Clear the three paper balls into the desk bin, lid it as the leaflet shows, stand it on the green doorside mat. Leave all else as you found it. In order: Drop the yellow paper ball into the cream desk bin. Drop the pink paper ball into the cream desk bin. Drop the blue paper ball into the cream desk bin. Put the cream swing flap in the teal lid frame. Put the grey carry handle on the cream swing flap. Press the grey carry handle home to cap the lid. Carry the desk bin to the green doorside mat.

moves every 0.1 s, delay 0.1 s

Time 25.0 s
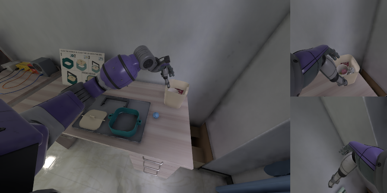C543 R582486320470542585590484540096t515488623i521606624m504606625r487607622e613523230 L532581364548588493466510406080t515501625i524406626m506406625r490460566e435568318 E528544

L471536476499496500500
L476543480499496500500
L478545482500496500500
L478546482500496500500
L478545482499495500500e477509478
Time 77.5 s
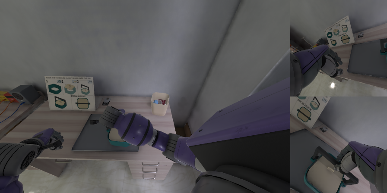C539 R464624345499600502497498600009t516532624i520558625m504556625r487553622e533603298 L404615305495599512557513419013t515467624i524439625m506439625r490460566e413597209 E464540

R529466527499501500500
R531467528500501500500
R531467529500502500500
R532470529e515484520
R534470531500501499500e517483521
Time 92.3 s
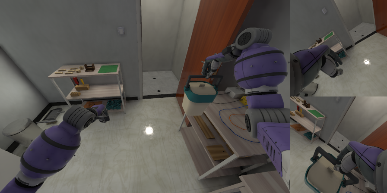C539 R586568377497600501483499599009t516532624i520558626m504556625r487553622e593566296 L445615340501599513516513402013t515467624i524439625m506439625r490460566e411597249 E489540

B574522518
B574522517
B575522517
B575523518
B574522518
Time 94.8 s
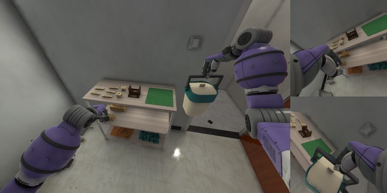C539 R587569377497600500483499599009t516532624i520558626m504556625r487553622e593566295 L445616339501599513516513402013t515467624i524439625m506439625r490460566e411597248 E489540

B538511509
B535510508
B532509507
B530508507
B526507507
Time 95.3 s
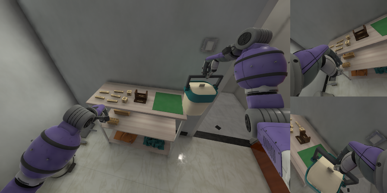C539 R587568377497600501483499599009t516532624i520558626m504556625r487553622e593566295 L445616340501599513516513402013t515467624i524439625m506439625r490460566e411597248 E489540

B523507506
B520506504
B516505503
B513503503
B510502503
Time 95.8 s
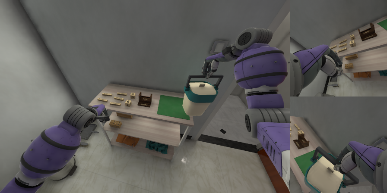C539 R587568377497600501483499599009t516532624i520558626m504556625r487553622e594566295 L445616340501599513516513402013t515467624i524439625m506439625r490460566e412597248 E489540

B507502502
hold
hold
hold
hold
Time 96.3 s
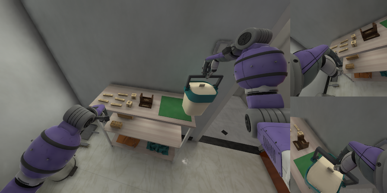C539 R586568377497600501483499599009t516532624i520558626m504556625r487553622e593566296 L445616340501599513516513402013t515467624i524439625m506439625r490460566e411597249 E489540

hold
hold
hold
hold
hold
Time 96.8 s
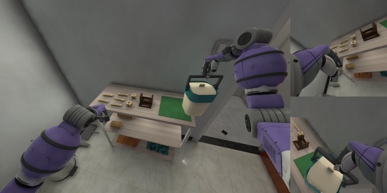C539 R587568377497600501483499599009t516532624i520558626m504556625r487553622e593566296 L445616340501599513516513402013t515467624i524439625m506439625r490460566e411597248 E489540

hold
hold
hold
hold
R498499501
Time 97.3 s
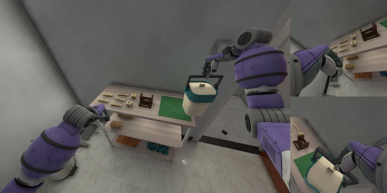C539 R587568377497600501483499599009t516532624i520558626m504556625r487553622e593566296 L445616340501599513516513402013t515467624i524439625m506439625r490460566e411597248 E489540

R491500507500503500500
R482501515500505500500
R472501523501508500500
R466502529501510500500
R463503531501511500500
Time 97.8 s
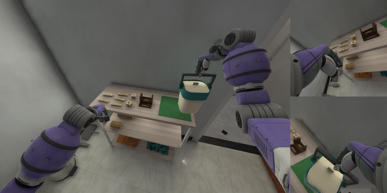C539 R576570387497600501494499600009t516532624i520558626m504556625r487553622e585565302 L445616340501599513516513402013t515467624i524439625m506439625r490460566e411597248 E489540

R465505529501510500500
R472512523501509500500
R482519515501507500500
R491521507501504500500
R496518503
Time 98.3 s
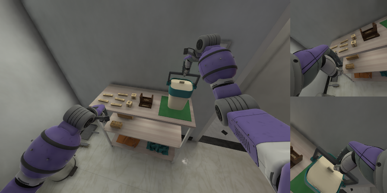C539 R563577397497600502508498600009t516532624i520558626m504556625r487553622e574565307 L445616340501599513516513402013t515467624i524439625m506439625r490460566e411597248 E489540

R499510500
hold
hold
R500499500
hold
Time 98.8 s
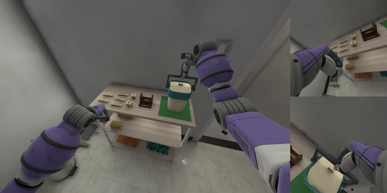C539 R563580397497600503508497600009t516532624i520558626m504556625r487553622e574567306 L445616340501599513516513402013t515467624i524439625m506439625r490460566e411597248 E489540

hold
R500501500
R500503500
R500505500
R500505500
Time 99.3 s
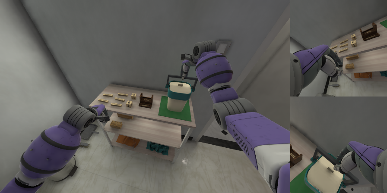C539 R563582397497600503508497600009t516532624i520558626m504556625r487553622e574567306 L445616340501599513516513402013t515467624i524439625m506439625r490460566e411597248 E489540

R500504500
R500504500
R500505500
R500507499
R500499500
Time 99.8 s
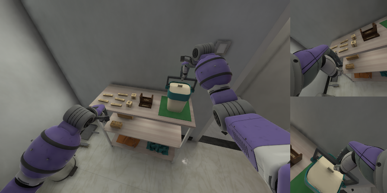C539 R563583398497600504508497600009t516532624i520558626m504556625r487553622e574568306 L445616340501599513516513402013t515467624i524439625m506439625r490460566e411597249 E489540

hold
hold
hold
hold
hold
R500500500t502520493i500487495m501495497r500497499
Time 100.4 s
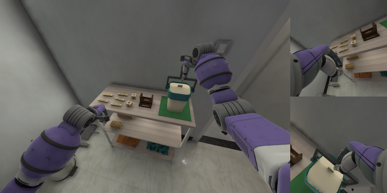C539 R563583398497600503508497600009t516532624i520558626m504556625r487553622e574568306 L445616340501599513516513402013t515467624i524439625m506439625r490460566e411597248 E489540

Rt500501500i500499500m500499500r500499500
Rt500499500i500501500m500501500r500501500
Rt499499500i500502500m500502500r500502500
Rt500499499i500502499m500502499r500503500
Rt500498500i500502500m500503500r500503500
Rt499493500i500508500m500509501r501509499
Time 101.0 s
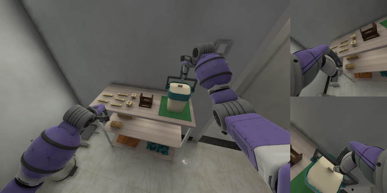C539 R563583398497600503508497600016t517529624i520561625m504559624r487556622e574568306 L445616340501599513516513402013t515467624i524439625m506439625r490460566e411597248 E489540

Rt499495500m500509501r501509499
Rt499498500r500510500
Ri501501500
hold
Rt500501500
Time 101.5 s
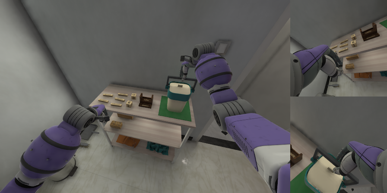C539 R563583398497600503508497600027t515525624i521568626m504567625r487568621e574568306 L445616340501599513516513402013t515467624i524439625m506439625r490460566e411597248 E489540

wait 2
R500487499t500495500i500505500m500505500r500505500
R500475497t500490500i500511500m500511500r500511500
R499467488t500490500i500511500m500511500r500511500
R498469476
R497474463
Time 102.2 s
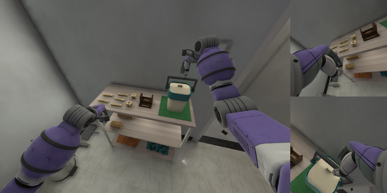C539 R563571392497600503508497600048t515516624i521579626m504579626r487579621e576565306 L445616340501599513516513402013t515467624i524439625m506439625r490460566e411597248 E489540

R496482454
R496486451
R496487453
R496489461499500500500e515504490
R497493473e516498492
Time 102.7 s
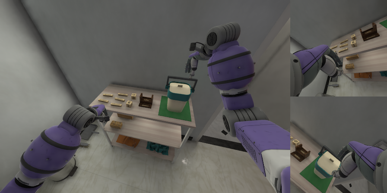C539 R560563369497600504508496600050t515515624i521579626m504579626r487580621e584571299 L445616340501599513516513402013t515467624i524439625m506439625r490460566e411597248 E489540

R499497486e510496496
R500499495
hold
hold
hold
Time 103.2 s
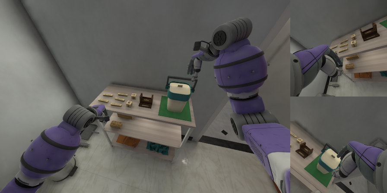C539 R560562365497600503508497600050t515515624i521579626m504579626r487580621e586571298 L445616340501599513516513402013t515467624i524439625m506439625r490460566e411597248 E489540

hold
hold
hold
hold
hold
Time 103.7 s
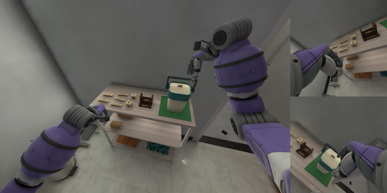C539 R560562365497600503508497600050t515515624i521579626m504579626r487580621e586570298 L445616340501599513516513402013t515467624i524439625m506439625r490460566e411597248 E489540

hold
hold
hold
hold
hold
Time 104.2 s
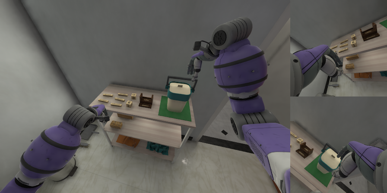C539 R560562365497600503508497600050t515515624i521579626m504579626r487580621e586570298 L445616340501599513516513402013t515467624i524439625m506439625r490460566e411597248 E489540

done
